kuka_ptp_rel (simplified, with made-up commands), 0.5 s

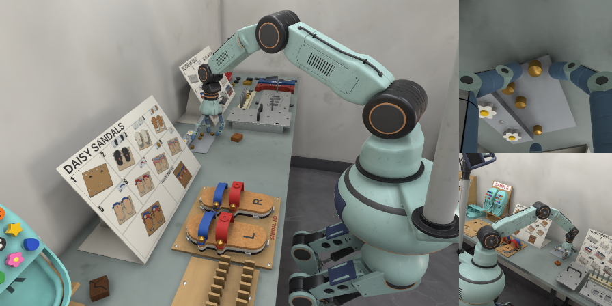R joints 28 52 66 11 53 -161, 542 -282 14, 3 6 -100, -61 79 3, 92, tips 0 -25 147, 22 13 147, -96 56 128. Torso joints 203. Base. Camera 201 724 587, 21 -81 -54, -97 -24 -1

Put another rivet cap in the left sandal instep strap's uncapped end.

PTP_REL {A1 -0.03, A2 0.26, A3 -0.14, A4 0.01, A5 -0.12, A6 0.01}
GRIP(78.8)
SET_thumb({thumb_x 0.0, thumb_y 10.0, thumb_z -0.1})
SET_index({index_x -8.1, index_y -5.3, index_z 0.1})
